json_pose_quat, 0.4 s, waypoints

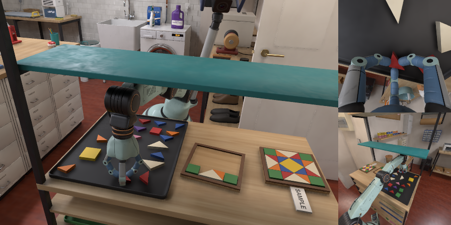R 293 -633 11, 5 -9 -100, 93 36 1, 19, tips 0 -17 133, 16 9 133, -15 9 133. Base. Camera 776 -973 547, -59 66 -47, 73 69 4
{"arm": {"position": [0.293, -0.633, 0.011], "rotation": [0.044, 0.565, 0.823, -0.023], "gripper": 0.019, "thumb": [0.000, -0.017, 0.133], "index": [0.016, 0.009, 0.133], "middle": [-0.015, 0.009, 0.133]}, "base": [0.000, 0.000, 0.000]}

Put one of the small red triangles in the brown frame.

{"arm": {"position": [0.293, -0.633, 0.025], "gripper": 0.004, "thumb": [0.000, -0.013, 0.129], "index": [0.009, 0.005, 0.128], "middle": [-0.008, 0.005, 0.128]}, "base": [0.001, 0.001, -0.001]}
